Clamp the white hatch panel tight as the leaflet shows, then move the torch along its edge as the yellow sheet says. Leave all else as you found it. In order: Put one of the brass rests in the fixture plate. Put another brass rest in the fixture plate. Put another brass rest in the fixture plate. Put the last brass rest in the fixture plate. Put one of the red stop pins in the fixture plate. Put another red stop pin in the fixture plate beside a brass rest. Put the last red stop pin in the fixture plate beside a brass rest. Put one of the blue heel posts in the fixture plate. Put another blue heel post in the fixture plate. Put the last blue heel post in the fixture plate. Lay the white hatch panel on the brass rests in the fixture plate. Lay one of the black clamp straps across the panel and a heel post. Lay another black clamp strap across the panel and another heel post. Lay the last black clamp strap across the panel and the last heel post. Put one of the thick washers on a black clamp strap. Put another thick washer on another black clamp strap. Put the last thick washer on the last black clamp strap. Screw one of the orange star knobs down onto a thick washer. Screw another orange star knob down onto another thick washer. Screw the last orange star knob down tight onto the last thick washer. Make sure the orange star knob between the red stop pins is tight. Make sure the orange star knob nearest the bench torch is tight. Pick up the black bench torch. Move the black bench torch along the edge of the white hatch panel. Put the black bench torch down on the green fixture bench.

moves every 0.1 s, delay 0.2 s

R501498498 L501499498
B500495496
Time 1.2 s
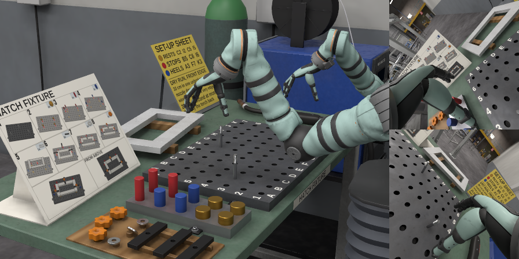C518 R585618703500600500410500543081t513490603i518589604m503590605e657624715 L510603613500600500590500457081t513510603i518411604m503410605e569620597

B498482486
R502499502 B497470476
L506496507 B497466473
B497472478
B499486489
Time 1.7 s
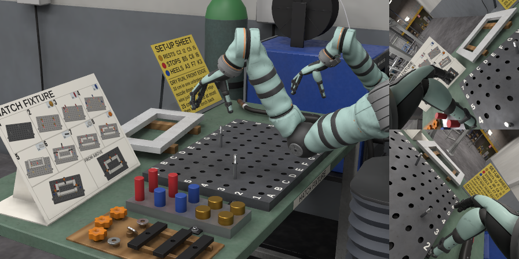C518 R595618712500600500412500548081t513490603i518589604m503590605e666623721 L515604626500600500588500452081t513510603i518411604m503410605e573620607

hold
hold
hold
hold
hold
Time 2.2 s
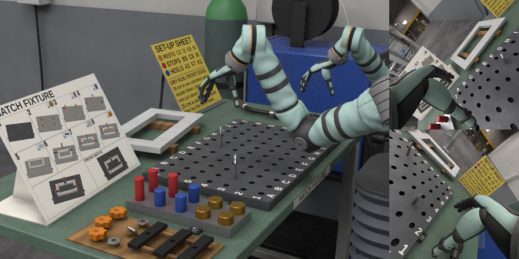C518 R602618719500600500414500550081t513490603i518589604m503590605e674623727 L519604635500600500586500450081t513510603i518411604m503410605e577620615

L504497503
hold
hold
hold
hold
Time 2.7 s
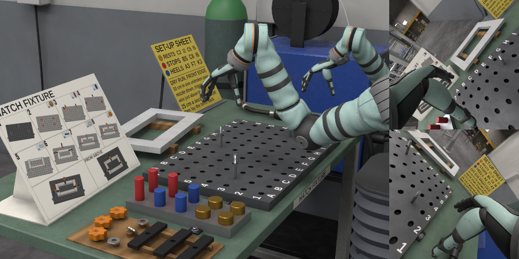C518 R602618720500600500414500550081t513490603i518589604m503590605e674623727 L520603637500600500586500450081t513510603i518411604m503410605e577620616

L501496500501500501500
L497490499502499503500
L492483496503498506500
L488477494505498509500e477500483
L486470493507498512500e470500476
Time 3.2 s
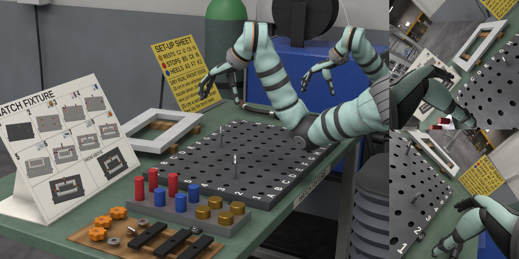C518 R602618720500600500414500550081t513490603i518589604m503590605e674623727 L519602636498600501587502450081t513510603i518411604m503410605e576619615

L486464492508498514500e467497472
L488461493508499515500e464494466
L491460494508501516500e462491459
L496462495507503516500e461487452
L500468495505504515500e463483445
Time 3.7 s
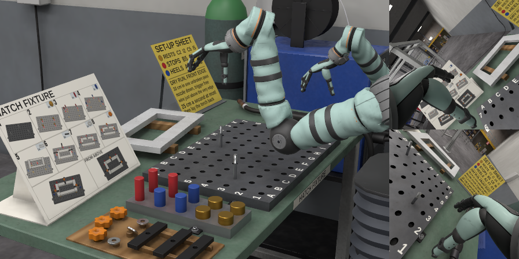C518 R602618719500600500414500550081t513490603i518589604m503590605e674623727 L511585634475596512585528455081t513510603i518411604m503410605e561617603

L503477495502505512500e466478440
L506487495499507509500e471473436
L507500493497507504500e478470433
L506512488495505499500e486466431
L504522482494503495500e495464433
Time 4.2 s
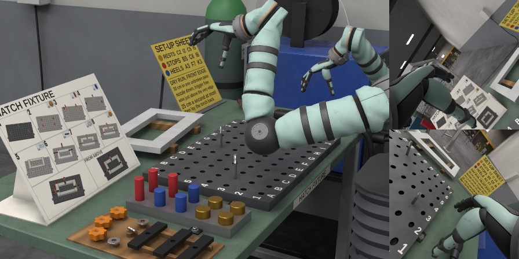C518 R602618719500600500414500550081t513490603i518589604m503590605e674624727 L510570632453586519571550451081t513510603i518411604m503410605e542606574

L503529475493500491500e502463436
L502534467493497487500e509462440
L501536461494494484500e516462443
L502533457496491483500e521464449
L503530455497488484500e523467457
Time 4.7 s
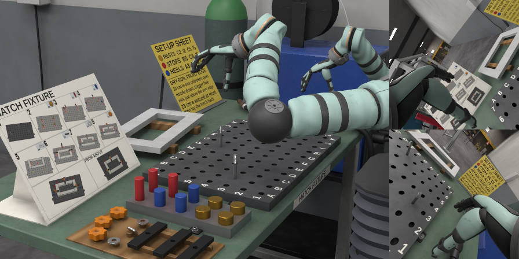C518 R602618719500600500414500550081t513490603i518589604m503590605e674624727 L512587619465593508577533445081t513510603i518411604m503410605e540587538

L505526456498487485500e523472465
L505521460499487486500e523475472
L505516465500488488500e521480478
L505511472500490491500e517485484
L505507479500492493500
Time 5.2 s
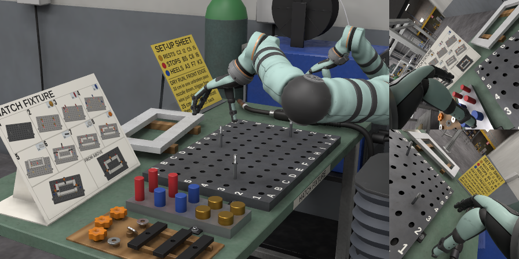C518 R602618719500600500414500550081t513490603i518589604m503590605e674624727 L514602596491600500593508464081t513510603i518411604m503410605e553569515

L503503488500495496500
L502500495
hold
L501498500500500500500
hold
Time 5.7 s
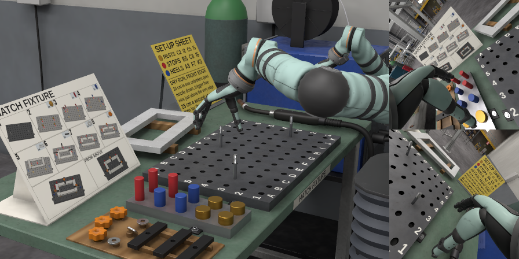C518 R602618719500600500414500550081t513490603i518589604m503590605e674624727 L516606588500600500596500474081t513510603i518411604m503410605e560564509

hold
hold
hold
L502497500
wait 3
R501492500e503489506 L499497494500498500500t500496501i500504501m500504500
R502484501e506475513 L497497488500495500500t500490501i500510501m500510500
R506473506 L493498479500491500500t500489501i500512501m500512500
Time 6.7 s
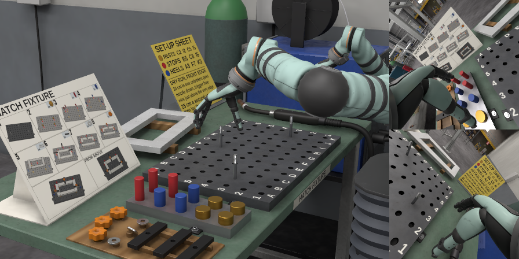C518 R602618719500600500414500550081t513490603i518589604m503590605e674624727 L516605588500600500596500474081t513510603i518411604m503410605e560564510

R510465512 L490501472500487500500t500487500i500512500m500512500
R517466523500502500500e513475510 L489507470500485500500t500489500i500510500m500512500
R524474534500504500500e518489503 L489514471500484500500t500491500i500505500m500503500
R529485541500504500500e520503497 L491523474500486500500t500498500i500501500m500501500
R530495543500504500500 L492530478500490501500t500497500i500501500m500501500
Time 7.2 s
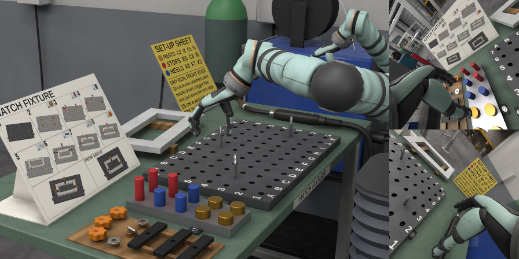C518 R606604725500600500414500551081t513490603i518589604m503590605e679608734 L512606576500600500600500492057t513495605i518426605m504425605e565560505

R528504541501504500500e520513491 L494538482t501484498i500510499m500507499
R525509535501503499500e515515490 L496543486t500499500i500502500m500502500
R517511522501502499500 L497546490500500500500t500494500i500504500m500503500
R508512510 L498547494t499508500i500496500m500499500
R503507504 L500544496
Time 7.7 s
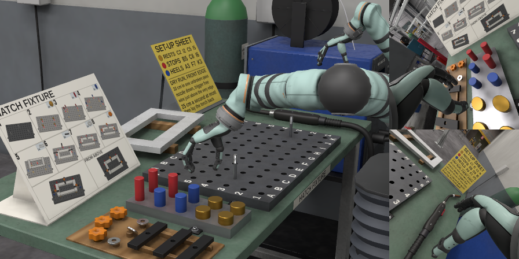C518 R621603747499600499418500557081t513490603i518589604m503590605e690613730 L507625565500600500600500507038t513483604i518434605m504431605e567562504

L501537498
L501525499
L501514499
L501506500
hold
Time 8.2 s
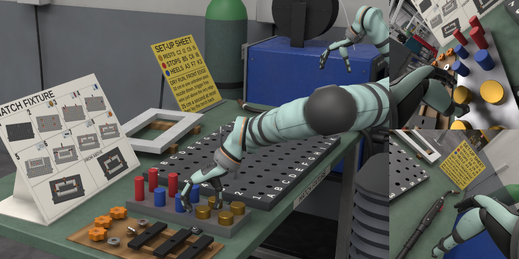C518 R623606750500600500418500557081t513490603i518589604m503590605e690617729 L506647563500600501600500507048t512491604i518430605m504430605e562572505

L501498500
hold
R501499499
hold
hold
R502498499
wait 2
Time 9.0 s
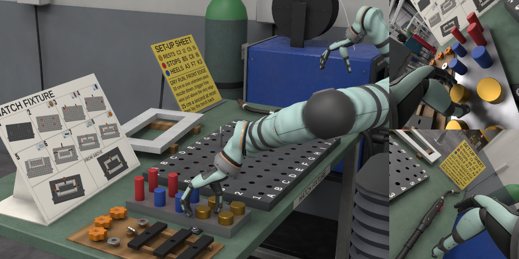C518 R623606750500600500418500557081t513490603i518589604m503590605e690617728 L506649563500600501600500508049t512491604i518430605m504430605e562573505

hold
Lt500493500i500506500m500505500
L501499500t500488500i500511500m500511500
Lt500495500i500502500m500501500
Lt501488498i500506499m500503499
Lt500502500i500501500m500503500
Li500500501m500504500
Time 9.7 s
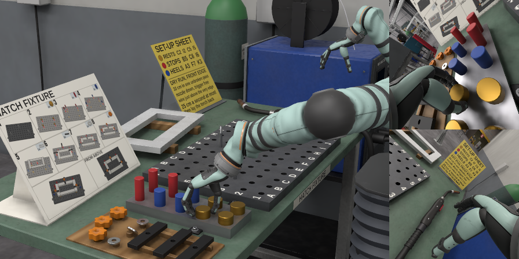C518 R623606750500600500418500557081t513490603i518589604m503590605e690617728 L506649564500600501600500508034t512484604i518437605m504437605e562573505

Li500499501m500504501
Lt500497500i500502500m500499500
Lt501486498i500509498m500503499
Lt502477495i500515496m500506498
Lt502476493i499516496m500507498
Lt502477493i499517496m500508498
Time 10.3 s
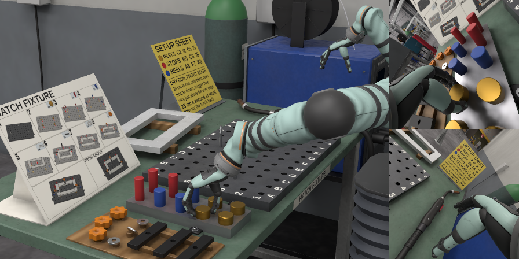C518 R623606750500600500418500557081t513490603i518589604m503590605e690617728 L506649564500600501600500507032t512483604i518438606m504439605e562573505

Lt502477493
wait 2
Lt502479494i499515496
Lt502481495i499513497m501506499
Lt502482495i499512497m501505499
Lt502484496i499511497
Lt501485496
L501497500i499510498m500504499
L501494500t501486497
L501490499t501483496i500512497m500505498
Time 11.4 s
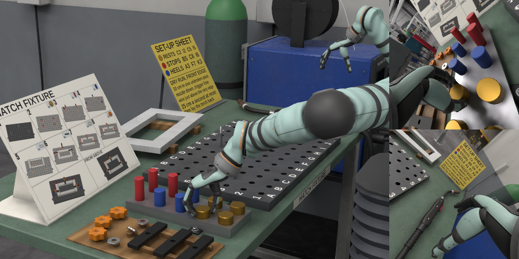C518 R623606750500600500418500557081t513490603i518589604m503590605e690617728 L506649564500600500600500507029t513481604i518439605m504440605e562573505

L501487499t501482495i500513497m500506498
L501486500
L501485500
L501488500
hold
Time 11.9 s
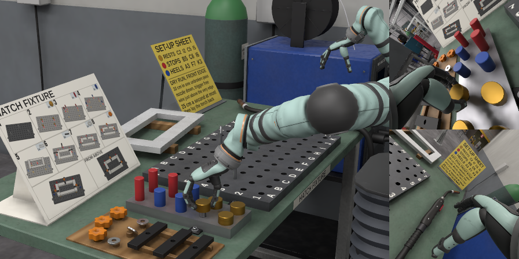C518 R623606750500600500418500557081t513490603i518589604m503590605e690617728 L507644564500600501600500507029t512481604i518439605m503440605e563571505

hold
L501498499
hold
L501494500
L501488501
L503480504
L506471510
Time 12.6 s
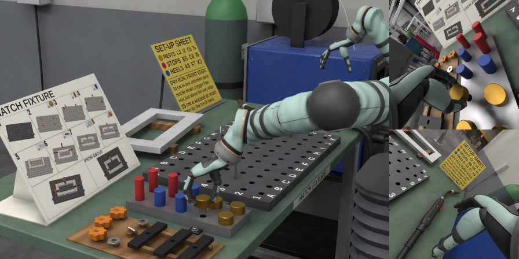C518 R623606750500600500418500557081t513490603i518589604m503590605e690617728 L506642564500600501600500508029t512481604i518439605m503440605e564569504

L507471516500502500500
L508478518500506500500
L508486519500511500500
L509490519500515500500
L510493521500517500500
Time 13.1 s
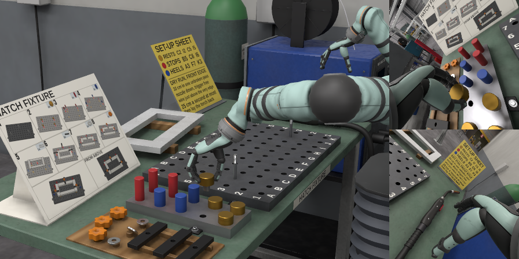C518 R623606750500600500418500557081t513490603i518589604m503590605e690617728 L509630570500600500600500503029t512481604i518439605m503440605e564566505

L511495525500518500500
L513496529500518500500
L515497531501518500500
L517498532501519500500
L518498531500519500500e488509510
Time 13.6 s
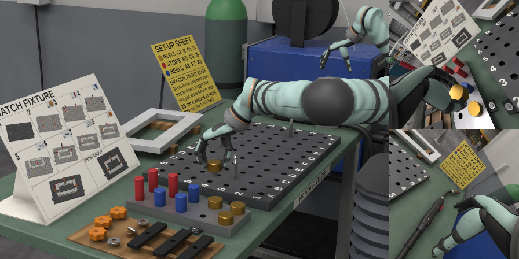C518 R623606750500600500418500557081t513490603i518589604m503590605e690617728 L514627583500600500596500472029t512481604i518439605m503440605e561568507

L520498530500518500500e487509512
L522498529501518500500e488509513
L523498528501518499500e489509511
L524498526500518499500e488513514
L524498524500518500500e489511514
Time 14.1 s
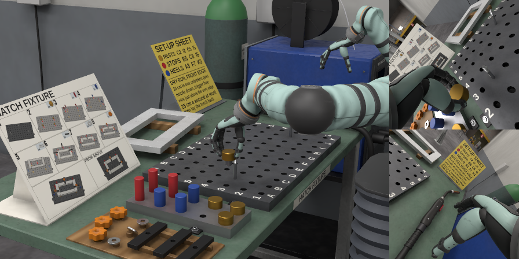C518 R623606750500600500418500557081t513490603i518589604m503590605e690616729 L524627601500600500580500440029t512481604i518439605m503440605e554574513

L523500522501518500500
L521500519501517500500
L519503516500517500500
L516505515500516500500
R501498499 L516509514501512500500
